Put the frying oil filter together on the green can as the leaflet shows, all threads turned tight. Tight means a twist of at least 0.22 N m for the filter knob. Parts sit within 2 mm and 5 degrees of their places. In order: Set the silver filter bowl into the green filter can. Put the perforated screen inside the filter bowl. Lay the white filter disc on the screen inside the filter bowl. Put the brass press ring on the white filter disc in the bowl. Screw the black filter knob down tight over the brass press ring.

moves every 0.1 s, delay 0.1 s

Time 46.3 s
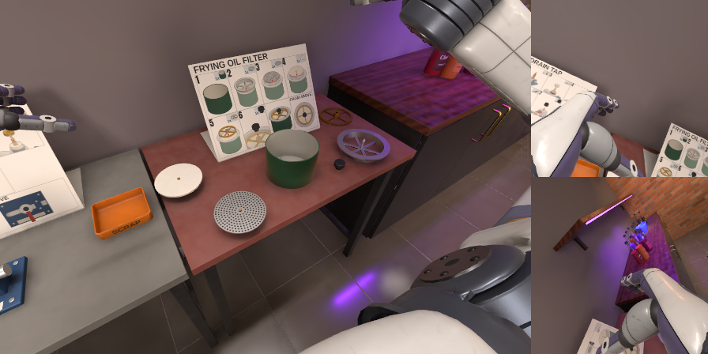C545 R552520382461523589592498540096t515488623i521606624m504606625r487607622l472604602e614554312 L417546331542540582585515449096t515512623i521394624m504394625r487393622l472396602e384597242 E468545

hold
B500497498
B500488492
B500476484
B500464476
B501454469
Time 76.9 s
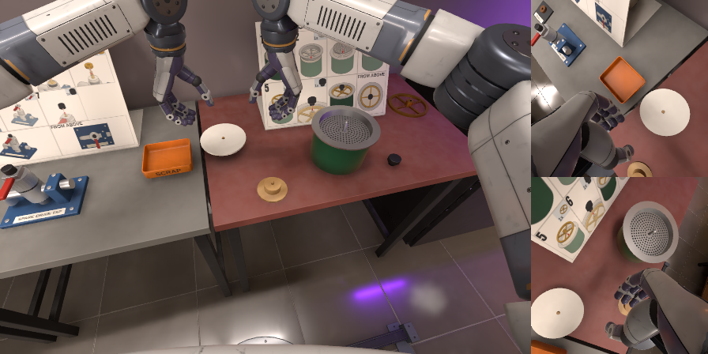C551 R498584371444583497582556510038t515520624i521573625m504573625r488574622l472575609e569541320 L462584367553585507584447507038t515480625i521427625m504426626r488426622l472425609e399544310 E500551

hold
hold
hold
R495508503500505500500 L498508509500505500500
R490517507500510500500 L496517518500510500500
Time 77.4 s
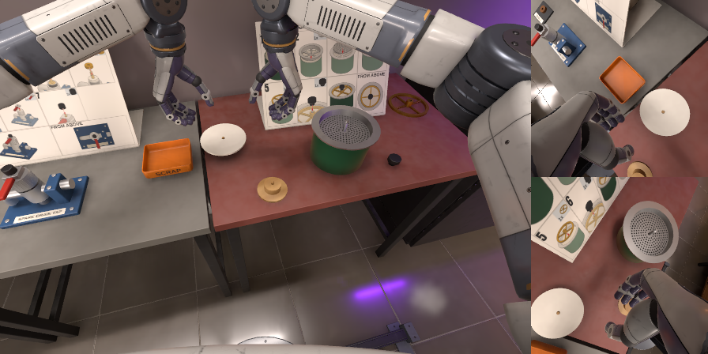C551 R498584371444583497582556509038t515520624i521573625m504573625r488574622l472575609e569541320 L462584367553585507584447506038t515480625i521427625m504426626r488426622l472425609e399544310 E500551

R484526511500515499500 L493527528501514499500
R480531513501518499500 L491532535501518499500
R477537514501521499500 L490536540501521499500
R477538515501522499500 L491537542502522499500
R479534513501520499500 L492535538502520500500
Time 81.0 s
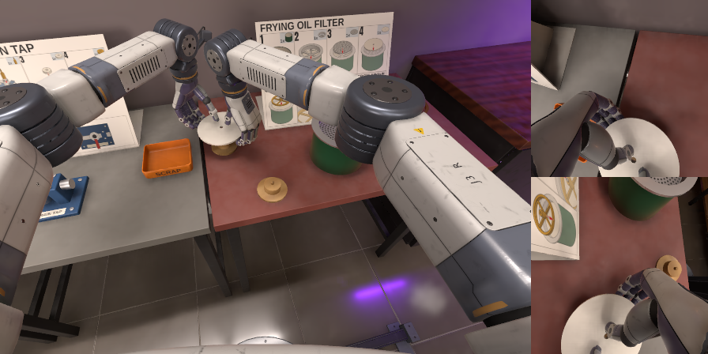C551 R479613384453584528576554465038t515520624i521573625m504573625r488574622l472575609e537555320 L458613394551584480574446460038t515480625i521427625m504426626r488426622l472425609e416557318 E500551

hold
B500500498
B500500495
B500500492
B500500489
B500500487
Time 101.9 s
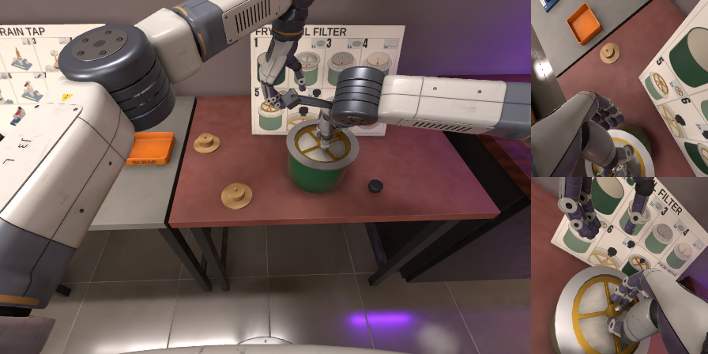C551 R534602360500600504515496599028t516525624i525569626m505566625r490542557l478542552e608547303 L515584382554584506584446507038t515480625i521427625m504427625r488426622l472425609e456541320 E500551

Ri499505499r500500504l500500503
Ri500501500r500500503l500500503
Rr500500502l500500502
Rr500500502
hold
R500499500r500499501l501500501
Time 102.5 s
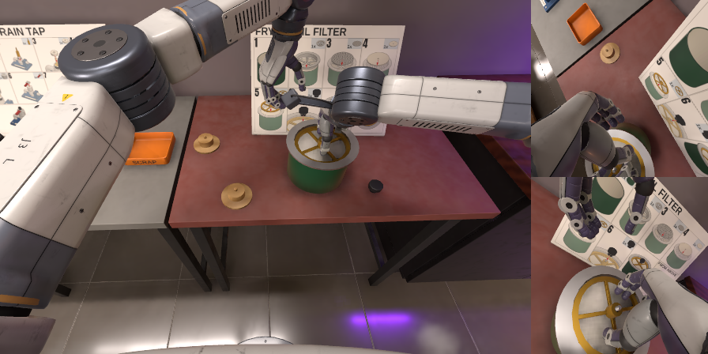C551 R534602360500600504515496599055t515512624i524582625m506581625r490541564l478540558e608547303 L514584382554584506584446507038t515480625i521427625m504427625r488426622l472425609e456541320 E500551

R500498500r500499501
R500495500r500499501l500499501
R500491500l500499501
R501481500
R505473498e504485495
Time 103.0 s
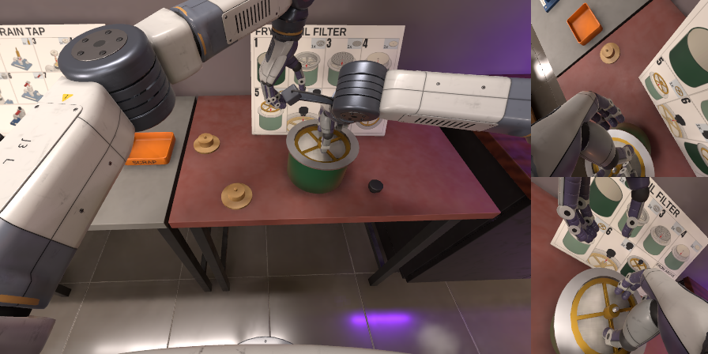C551 R534600360500600504515496599055t516512624i524582625m506581625r490540566l478539560e608546302 L514584382554584506584446507038t515480625i521427625m504427625r488426622l472425609e456541320 E500551

R521476491499502500500e517487484
R540487484499505500500e531494471
R552501479499506501500
R553513479498506501500
R545529482498506500500
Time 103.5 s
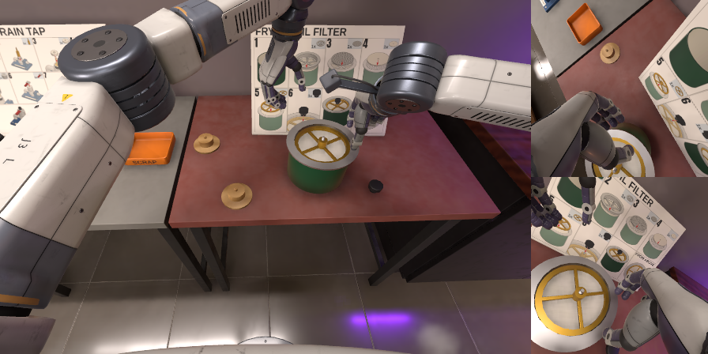C551 R551593353500600503521497598055t516512624i524582625m506581625r490540566l479539560e619543291 L514584382554584506584446507038t515480625i521427625m504427625r488426622l472425609e456541320 E500551

R535542485498506500500
R527543489499505500500
R522537491499504500500e509511484
R516527493499503500500
R510518496499502500500
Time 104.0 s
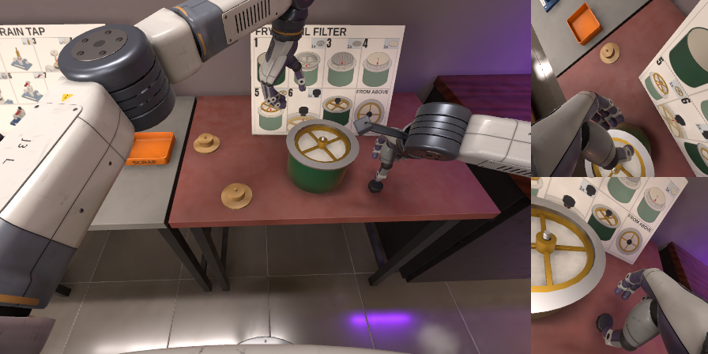C551 R568612346500600500530500595055t516512624i524582625m506581625r490540566l479539560e629551277 L514584382554584506584446507038t515480625i521427625m504427625r488426622l472425609e456541320 E500551

R505509498
R502503500500501500500
R500500500
hold
hold
hold
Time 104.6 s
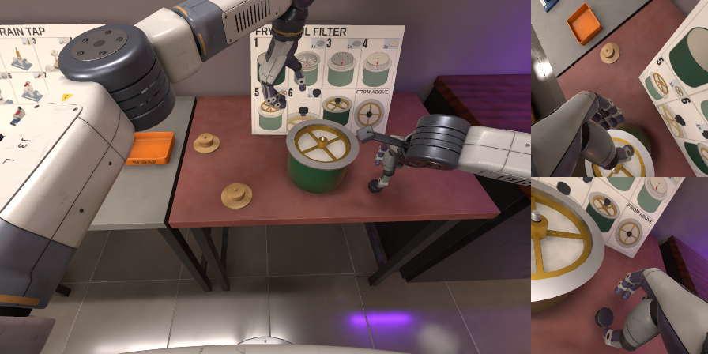C551 R570615345499600500532501595055t516512624i524582625m506581625r490540566l479539560e630553275 L514584382554584506584446507038t515480625i521427625m504427625r488426622l472425609e456541320 E500551

R501505498500500499500
R502512496
R502517497
R502519499
R500517500
R500514500501500500500
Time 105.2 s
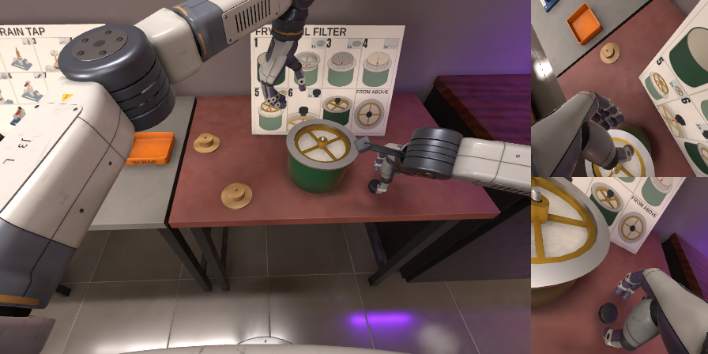C551 R570622344500600500532500595055t516512624i524582625m506581625r490540566l479539560e630555275 L515584382554584506584446507038t515480625i521427625m504427625r488426622l472425609e456541320 E500551

R500510500
R500505500
R500502500
R500501500
hold
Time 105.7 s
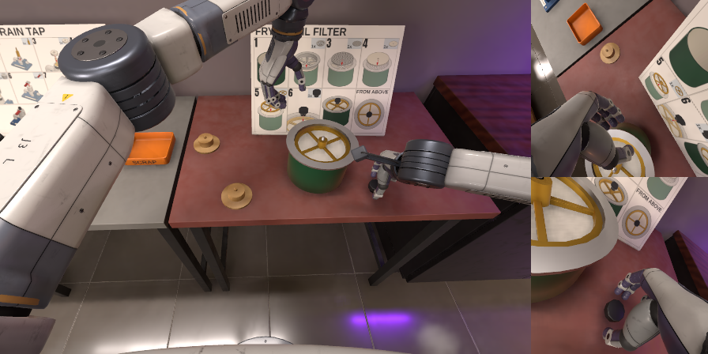C551 R570626344500600500532500595055t516512624i524582625m506581625r490540566l479539560e630557276 L515584382554584506584446507038t515480625i521427625m504427625r488426622l472425609e456541320 E500551

hold
Rt499507501i500494500m500495501 L497500494500502496500t500496500i500504500m500504500r500504500l500504500
R500499500t499513501i500488500m500489501 L493501486501503491500t501492498i500504499m500502499e458504505
R499493500t500512500i500488500m500488500 L488502479501504487500t500497500i500503500m500503500l500503500e441508502
R498486500500498500500t500501500i500499500m500499500 L485502473501506484500t501490498i500505499m500503499e437514499
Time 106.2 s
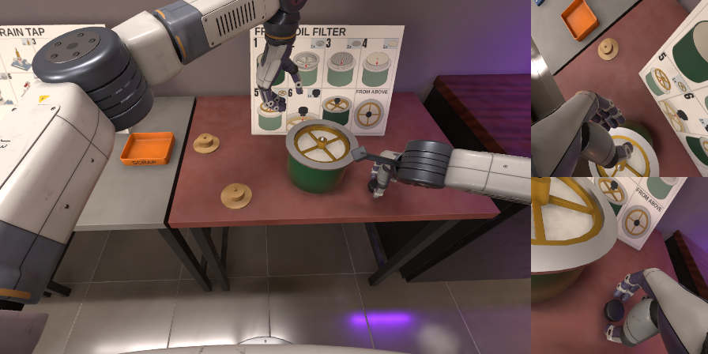C551 R570626344500600500532500595038t515520625i524573626m506573626r490540566l479539560e630557276 L513585378560580505579439504030t516474624i521430625m504429625r488429622l472428609e447542321 E500551

R497479501500491500500t501509498i499495499m500495498r500500499l500500499e504490493 L486503472501507482500t499503501i500499501m500499501e439520495
R496473502500482500500t500504500i500496500m500497500r500500501l501500500 L488506474501507481500t500493498i500504499m500502499
R493464504500472500500t501510498i499493499m500494499r500500499l500500499 L490513480501507481500t499505501i500498500m500500501
R491457504500465500500t502519494i499489497m500490497r500500497l501500498 L493521488501507482500i500499500m500501500
R489453505500462500500t500504499i500498499m500498499r500501500l500501500 L496528495501507482500
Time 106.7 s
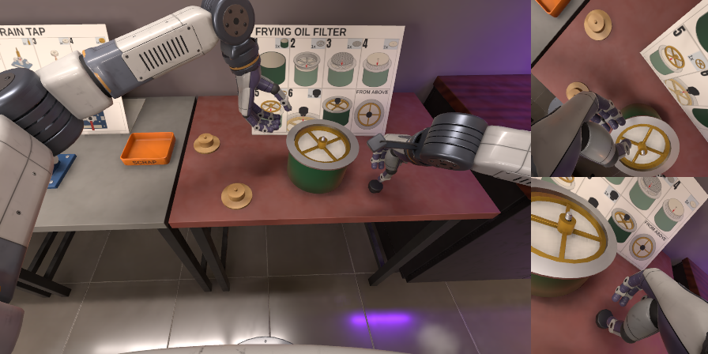C551 R568612346500600500501500600021t516530623i523566625m506566625r490540565l479539559e633552271 L508588366583556498556417494025t515472624i521432625m504431625r488430622l472428609e418553319 E500551

R488454506499460500500t499493502i501503501m500502501r500500501l500500501 L498533499501507482500
R483460508499460500500 L498533501501506483500
R477467511500460501500r500500501e492488517 L500530501501505484500
R469479514500460501500 L505522500500504489500
R463488517500460500500 L511515499500502494500
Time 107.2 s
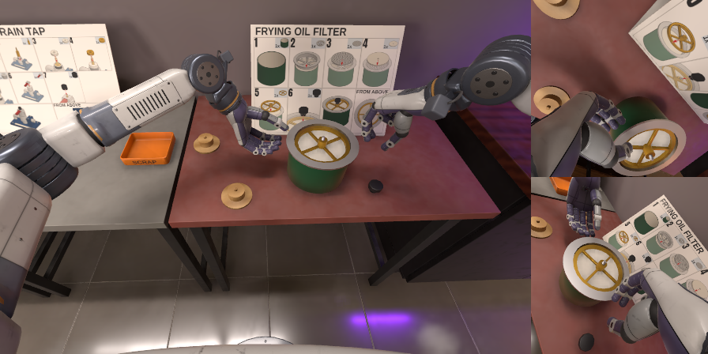C551 R559590350500600500435500576024t515527624i524566625m506566625r490540566l479539560e632545271 L508602365595529489527405488029t515476624i521431625m504431625r488430622l472428609e408572312 E500551

R457496518500459500500 L511511499
R456499518500460501500 L507511499
R460502516500465501500 L502511500e502501500
R468504513500471500500 L500511500
R480508508500482500500
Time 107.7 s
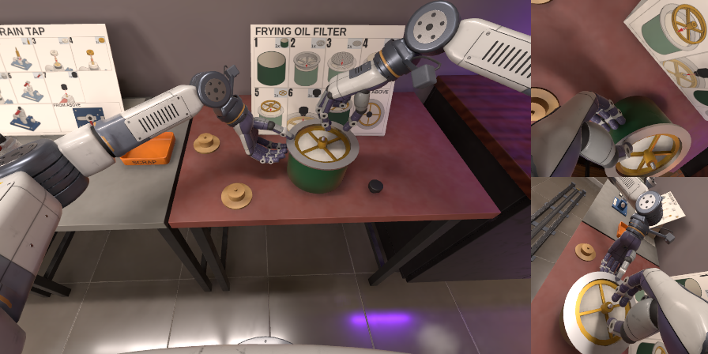C551 R537589359500600500401500517024t515527624i524566625m506566625r490540566l479539560e617546294 L512609364596526488524404488031t514477624i521431625m504431625r488430622l472428609e410577311 E500551

R491511504
R499509502500499500500 L501502500t500495499
Lt500494499
hold
Lt501493499
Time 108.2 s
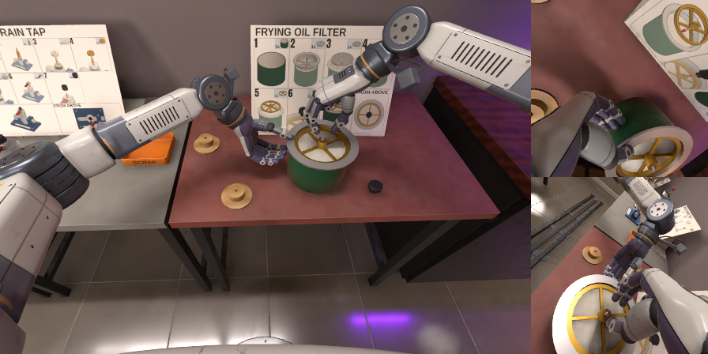C551 R534593361500600500400500506024t515527624i524566625m506566625r490540566l479539560e610549301 L511609364596525488524404488034t515480625i521431625m504431625r488430622l472428609e410577311 E500551

R502500500500501500500t500494500i500506500m500506500 Lt501492499
R510500496500506500500t500485500i500515500m500515500 Lt501491499
R520500491500511500500e520495481
R532500486500518500500t500491500e530494469 Lt501490499
R541500483501523500500e536495458 Lt501489499
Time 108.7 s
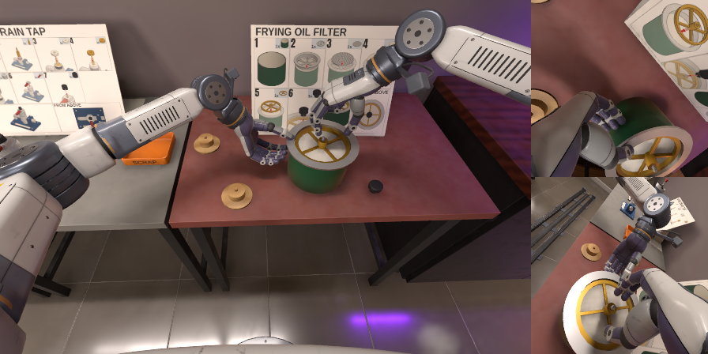C551 R539593358500600500401500517051t515514624i524580625m506580625r490540566l479539560e615548297 L512609364596525488524404488033t515479625i521431625m504431625r488430622l472428609e410577311 E500551

R548500481500526500500
R551502479500528500500 Lt500489498
R547506480500530500500
R541514483500530500500 Lt500489498
R529526489500530500500 L500503500t501489498
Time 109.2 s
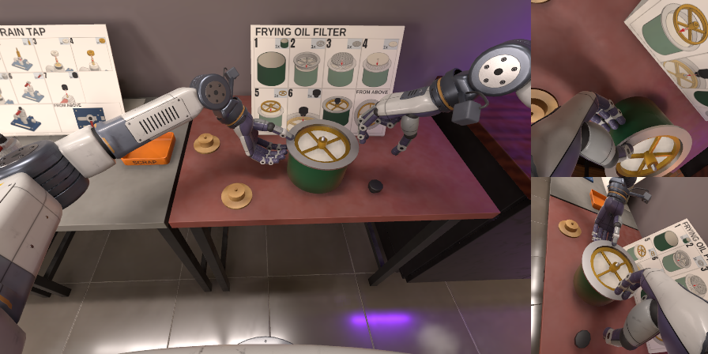C551 R564594347500600501422500563054t515512624i524581625m506581625r490540566l479539560e632548272 L511609365596525488524404488031t515477625i521431625m504431625r488430622l472428609e409577312 E500551

R518537494500529500500 Lt501489498
R507540497499525500500
R502537499500520500500 Lt500488498
R500528501500514500500
R500519501500510500500
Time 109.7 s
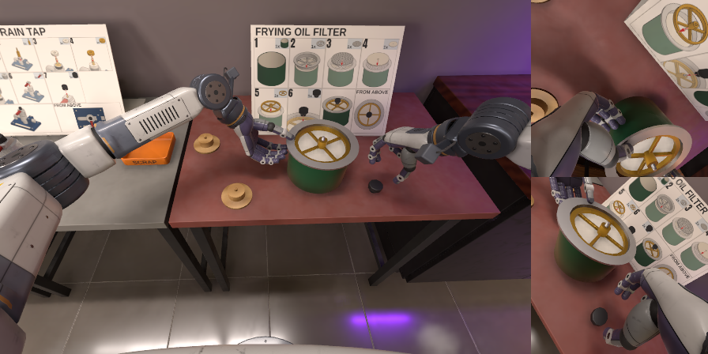C551 R570612344500600500457500590054t515512624i524581625m506581625r490540566l479539560e636552262 L512609364596525488524404488031t515477625i521431625m504431625r488430622l472428609e410577312 E500551

R500509502 Lt500488497
hold
hold
Lt501488497
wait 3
R500501501 Lt500487497
Lt500487498
hold
hold
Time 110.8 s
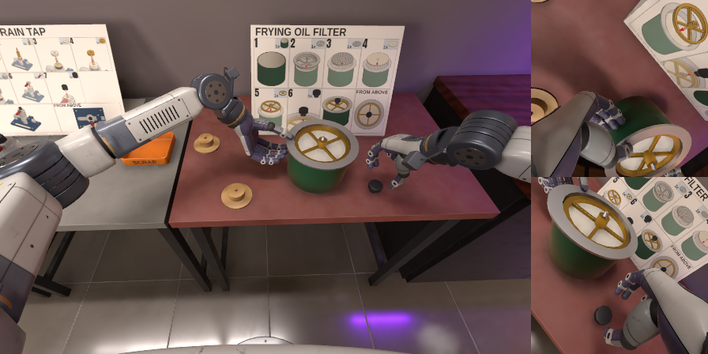C551 R570616345500600501463499593054t515512624i524581625m506581625r490540566l479539560e636553263 L512609364596525488524404488030t515476624i521431625m504431625r488430622l472428609e410577312 E500551

R500506500
R501513500499501500500e499499504
R501518500
R500518501
R500518500
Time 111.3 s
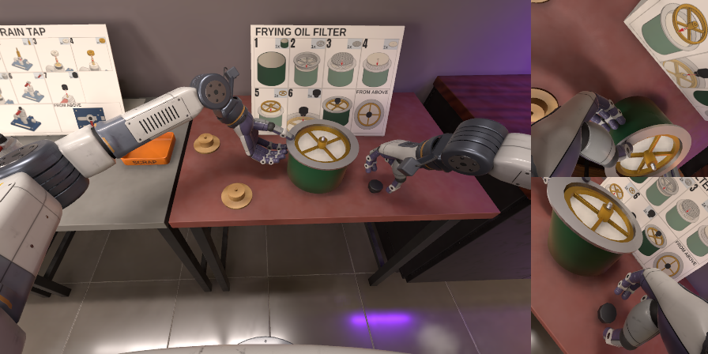C551 R570621345500600500464500593054t515512624i524581625m506581625r490540566l479539560e635553264 L512609365596525488523404488030t515476625i521431625m504431625r488430622l472428609e410577312 E500551

R500515501
R500510501 Lt501487497
R500506501
hold
R500502500
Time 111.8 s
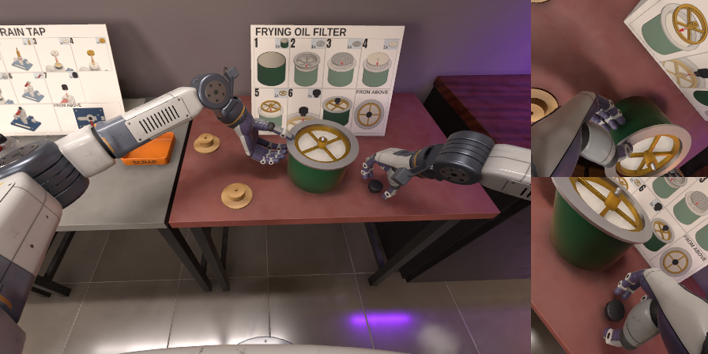C551 R570626345500600500464500593054t515512624i524581625m506581625r490540566l479539560e635555265 L512609365596525488523404488030t515476625i521431625m504431625r488430622l472428609e410577312 E500551

hold
hold
Rt500507500i500494500m500495500
Rt500513500i500488500m500489500
Rt500512500i500488500m500488500
Rt500501500i500499500m500499500 Lt500488496
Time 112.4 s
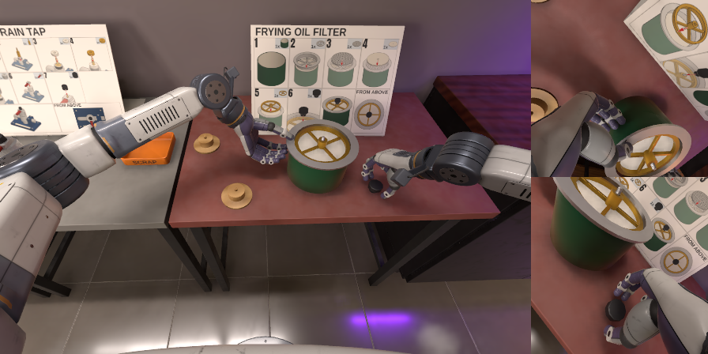C551 R570627345500600500464500593043t515518625i524576625m506576625r490540566l479539560e635555265 L512608365596525488523404488029t515476625i521431625m504431625r488430622l472428609e410577312 E500551

Rt501508498i499496499m500497499r500500499l500500499
Rt502521494i499490498m500491497r500500497l501500497
Rt503532489i498483496m499484495
R500500501i498484496r500500497l501501497
Rt503529489i498484495m499486495r500500497l501500497 Lt500487498
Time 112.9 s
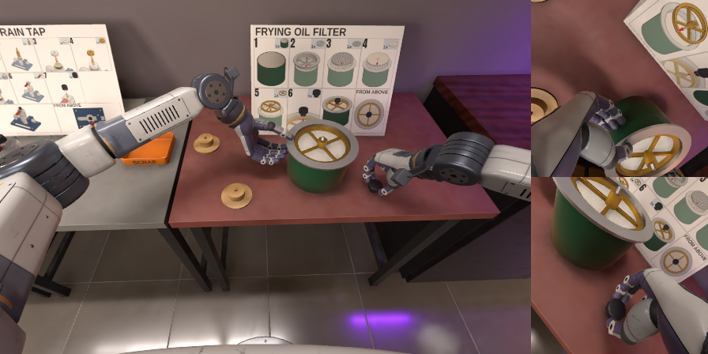C551 R570627344500600500464500593028t515527623i524569625m506569624r490540564l479539557e635555265 L512609364596525488524404488030t515476624i521431625m504431625r488430622l472428609e410577312 E500551

Ri498484495r500500497l500500498
Rt503528490r500500497l500500498
Rt502526491i498485496m500488496r500500497l500500498
Rt502525491i498486496l500501498
R500500501t502522493i499488497m501490497r500501498l500501498
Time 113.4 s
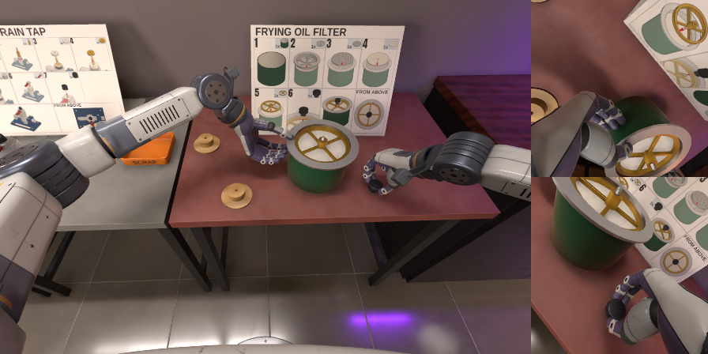C551 R570627345500600500464500593027t515527624i524569625m505569624r491540559l479539554e635555265 L512609364596525488524404488030t515476624i521431625m504431625r488430622l472428609e410577312 E500551

R500495501t502520494m501491497
R500488501500499500500t501519494i499489497r499501499l500501499
R500480500500495500500t501518495m500492498r499501499
R500474500500491500500t501517495i498490498l500501499
R500464501500485500500t502518495r500501499
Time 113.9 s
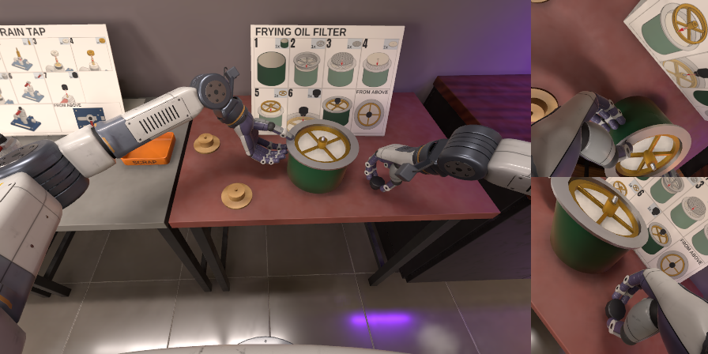C551 R570622345500600500461500592028t515527624i524569625m507569625r490541557l478541552e635554264 L512609364596525488524404488030t515476624i521431625m504431625r488430622l472428609e410577312 E500551

R500455502500480500500t502519495m499491497r500501499 Lt501487498
R497451502499477500500i498489497r500502499
R492451504499474500500
R481457509500471500500e490486525
R469467515500470500500
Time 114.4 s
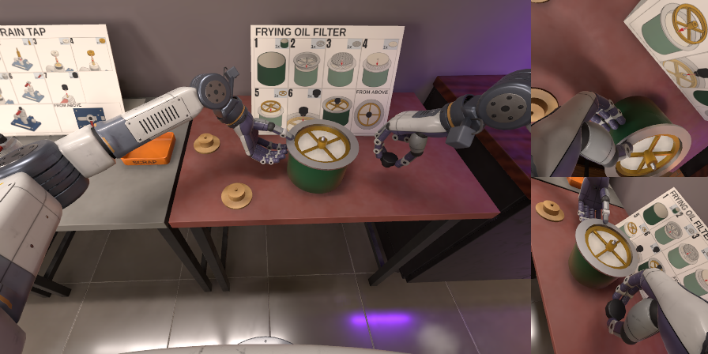C551 R569599345500600500431500572028t515526624i523569625m506569625r490543556l478542551e635549264 L512608365596525488524404488029t515475625i521431625m504431625r488430622l472428609e410577312 E500551

R459481519499471500500
R454493521499474500500 Lt500488497
R453499521500476500500
R454500521500477500500e465497545
R459503518500480500500 Lt501488497
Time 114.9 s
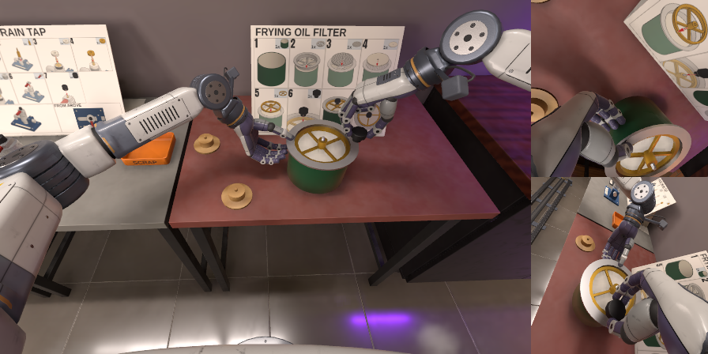C551 R548589354500600500405500530028t515526624i523569625m506569625r490543556l478542551e623546287 L512609364596525488524404488030t515476625i521431625m504431625r488430622l472428609e410577312 E500551

R467504515500484501500
R481509509500491501500
R492512504
Lt501487497
R500503501500500500500
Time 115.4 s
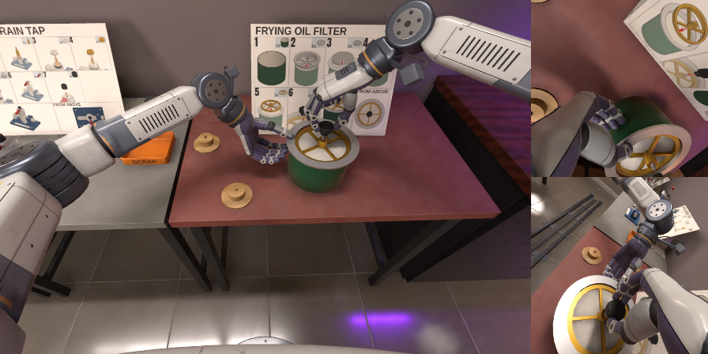C551 R534592360500600500400500506028t515526624i523569625m506569625r490543556l478542551e611546301 L512608364596525488524404488030t515476624i521431625m504431625r488430622l472428609e410577312 E500551

hold
hold
hold
L499507500
L499509500
hold
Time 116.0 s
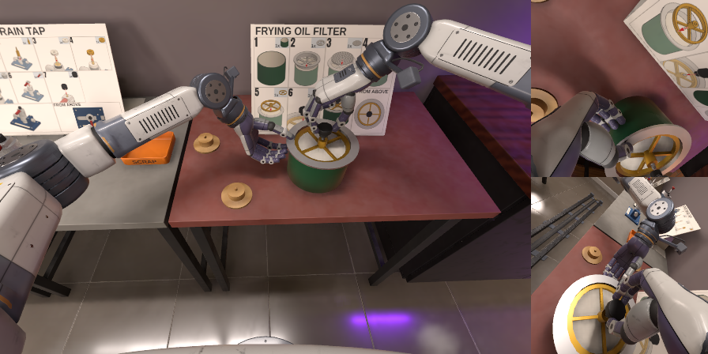C551 R534592361500600500400500506028t515526624i523569625m506569625r490543556l478542551e610547301 L512608365596525488523404487031t515477624i521431625m504431625r488430622l472428609e410577312 E500551

hold
hold
R501502501 L500507500
R501504502 L500509500t500484496
R501505502 L500510500
R500504502 L500510500t500482496
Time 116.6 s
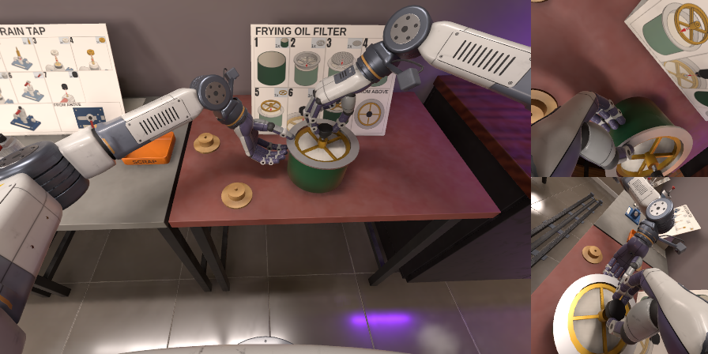C551 R534593361500600500400500506028t515526624i523569625m506569625r490543556l478542551e611547301 L512609365596525488523404487034t515480625i521431625m504431625r488430622l472428609e410578312 E500551

R500504502 L500509500t500480496
R500504501 L500510500t500479496
R500504501 Lt500478496
R500504501 L500510500t500476495
R500503502 L501511499t500475495
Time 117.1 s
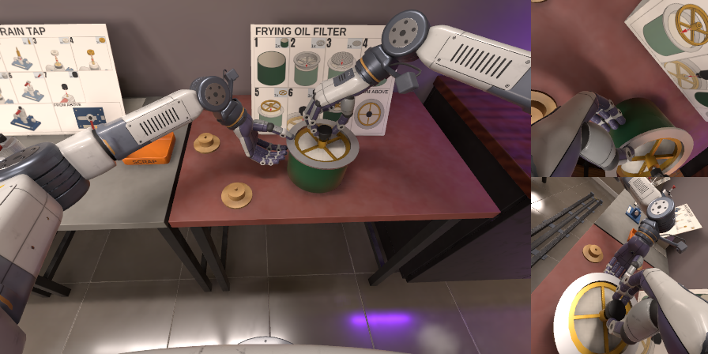C551 R534595361500600500400500507028t515526624i523568625m505568625r490543556l478542551e611548301 L511610365596524488523403487036t515482625i521431625m504431625r488430622l472428609e410578312 E500551

R500501501t502519495i499491498m501493498 Lt500473494
Lt500472494
Lt500471494
hold
Lt501470493
hold
R500501501500502500500
R500501501500512500500t502518495i499492498m500493498
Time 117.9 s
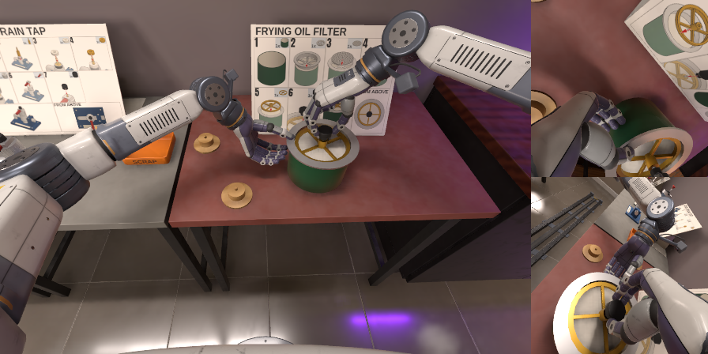C551 R534594361500600500400500507028t515526624i524568625m506569625r490543556l478542551e611548301 L511610365596524489522403487035t515481625i521431625m504431625r488430622l472428609e410578312 E500551

R500501501500523500500e511489489 Lt500470492
R500501501500533500500t503517495m500494498 Lt500469492
R500501501500538500500e510478487
R500501502500540500500
R500501502500539500500t504518495m500493497 L500512499
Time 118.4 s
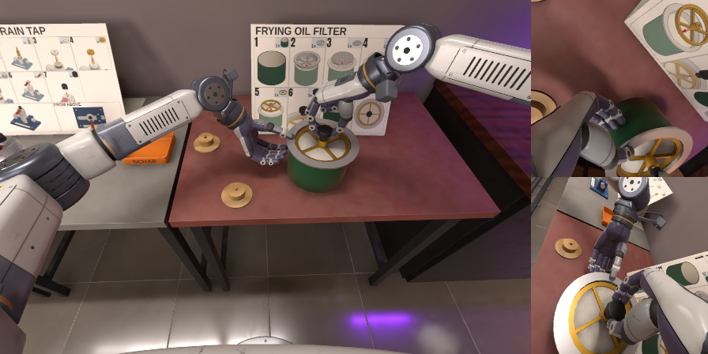C551 R534594361500600500413500549028t514526624i524568625m506569625r490543556l478542551e615542296 L511609365596524489522403487035t515481625i521431625m504431625r488430622l472428609e410578312 E500551

R500501502500539500500e496479499 Lt500469491
R500501502500540500500t504519495i498491498m500492498
R500501501500543500500t504520494i498490497m500492497e485483509
R500501502500545499500m500491497 Lt501469491
R500502502500549499500
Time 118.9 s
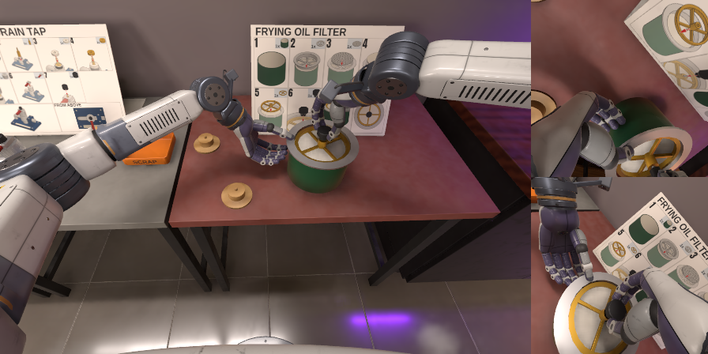C551 R534595361500600500467500595028t515526624i524569625m506569625r490543556l478542551e613532296 L511609365596524489522403487034t515480625i521431625m504431625r488430622l472428609e410578312 E500551

R500501502500554499500e462487526 Lt500468491
R500501502500557499500t503521494i498489497
R500501502499557499500i498488497e451492527
R501501502499556499500
R501501502499557499500e454501521
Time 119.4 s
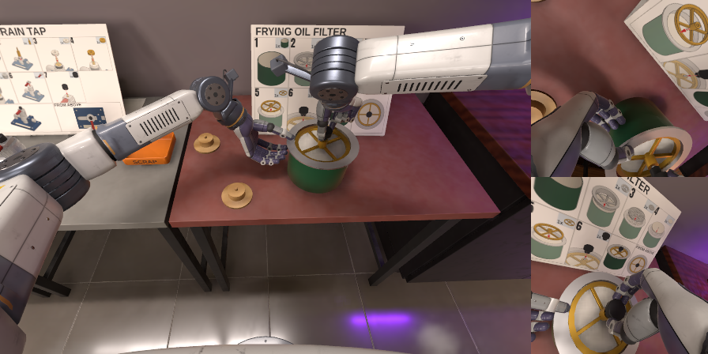C551 R534595361499600500559500581028t515526624i523569625m507569625r490543556l478542551e594527308 L512609365596524489522403487034t515480625i521431625m504431625r488430622l472428609e410578312 E500551

R501502502499556499500e452491515 Lt500468490
R501502502499556499500e451483509
R501501502500556499500e458491507
R501501502500554499500t502521494i499490498
R501501501500546500500e482512507
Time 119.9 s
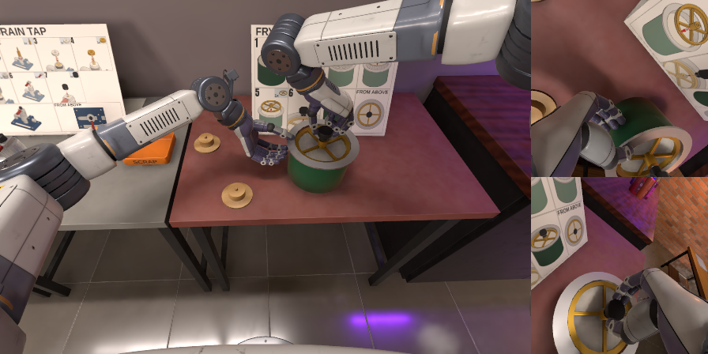C551 R534595361500600500600500491028t516526624i523568625m507568624r490543556l478542551e570523316 L512609365597523489522403487034t515480625i521431625m504431625r488430622l472428609e410578312 E500551

R501502501499535500500e487506503
R501501501499523500500t502519494m499493497e486494499 L500512499
R501501501500510500500i498491498m499494498
Rt501518495
Rm500494498
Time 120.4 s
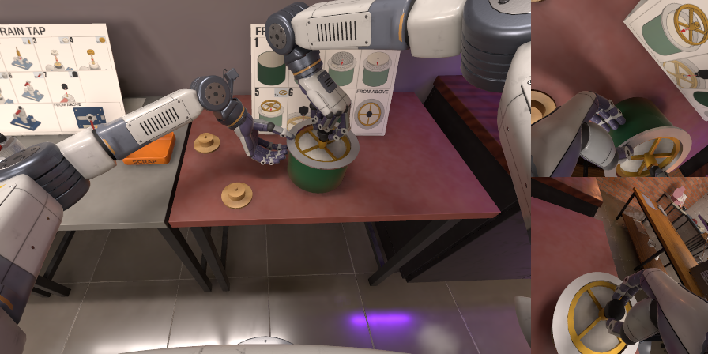C551 R534595361501600500579500439028t516526624i524568625m506568624r490543556l478542551e562525317 L512609365596524488522403487033t514480625i521431625m504431625r488430622l472428609e410578312 E500551

Rt501519495 L499512499
R501501502500500500500
Lt501469491
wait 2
R500501502500500500500
hold
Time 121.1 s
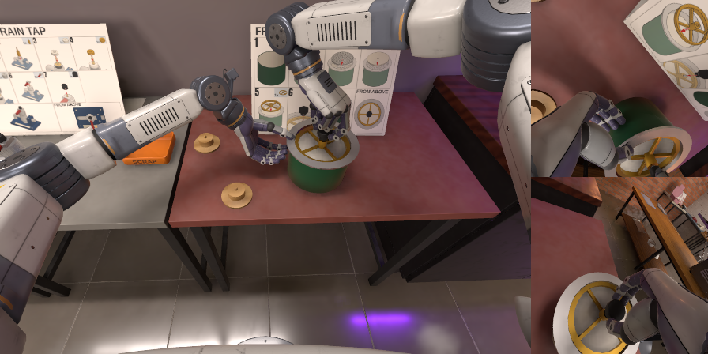C551 R534595361501600501579500439028t515526624i523568625m506568625r490543556l478542551e562525317 L512609365596524488522403487033t514479625i521431625m504431625r488430622l472428609e410578312 E500551

hold
Lt501470491
Rt501513497i499493499m500495499
R501501501499498501500t500504500i500498500m500499500
R501501501499495501500t500499500i500501500m500501500
R501502501499488501500t500497500i500503500m500504500 Lt500470492
R501502501499479500500t499496500i500505500m500505500
R501502501500465500500m500503500
